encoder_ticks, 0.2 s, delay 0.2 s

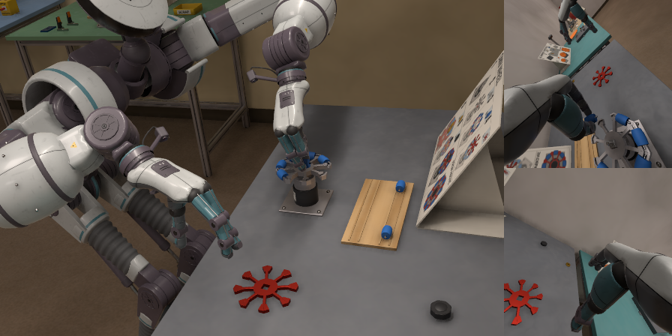R joints 65 85 -11 135 52 -77 55, 641 -417 201, 31 -12 -94, 94 -14 32, 119, tips 21 -14 152, 30 130 154, 6 130 155. L joints 151 39 -105 123 84 -47 15, 642 -39 156, 24 6 -97, -33 94 -2, 6, tips 21 -37 153, 24 -73 155, 9 -55 79. Torso joints 286. Camera 1196 -1034 815, -49 71 -50, 85 51 -13
2787,3011,1925,3585,2637,1176,2671,119,21,-14,152,30,130,154,6,130,155,3764,2495,858,3444,2999,1518,2222,6,21,-37,153,24,-73,155,9,-55,79,286

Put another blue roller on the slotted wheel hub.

2790,3010,1925,3585,2638,1174,2670,119,21,-14,152,30,130,154,6,130,155,3754,2479,854,3462,3007,1506,2175,0,23,-47,151,25,-65,153,9,-56,79,286
